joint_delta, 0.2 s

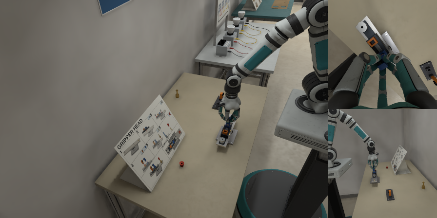R joints -25 11 132 3 37 105, 400 170 151, -2 3 -100, 13 -99 -3, 20, tips 0 -19 148, 15 -5 146, 10 15 147, -10 15 148, -16 -5 147. Torso joints 758. Base. Camera 113 1067 1004, 49 -59 -64, -82 -57 -9

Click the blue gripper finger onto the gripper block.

R500506500500494500485t500522487i477505485m491477486r508476485l527507482 B500500500
